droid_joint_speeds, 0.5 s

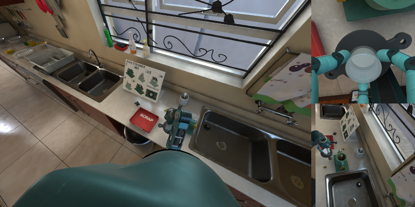R joints -2 8 126 27 -102 149, 425 58 139, 0 -1 -100, -69 -72 1, 49, tips 0 -32 152, 29 17 152, -29 17 152. Torso joints 812. Base. Camera 98 30 799, 55 24 -80, 40 -92 0

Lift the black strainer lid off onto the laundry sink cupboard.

[-0.05, -0.30, -0.38, 0.10, 0.51, -0.49, 0.76, 0.000, 0.000, 0.000, 0.000, 0.000, 0.000, 0.000, 0.000, 0.000, 0.000, 0.000, 0.000, 0.000]
